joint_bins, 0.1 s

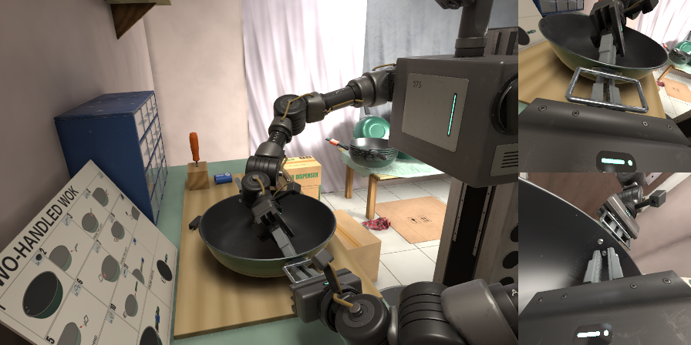R joints 82 -1 -118 61 10 35 -155, 559 204 76, -17 93 -32, 45 36 81, 13. L joints 75 59 -109 90 3 44 -116, 551 240 65, 17 -95 -24, -98 -18 0, 7. Torso joints 599. Base. Camera 701 727 475, -15 -92 -36, -98 18 -5

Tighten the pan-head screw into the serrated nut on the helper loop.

129 126 122 127 135 127 111 29 128 128 128 128 128 128 128 0 128 128 128 128
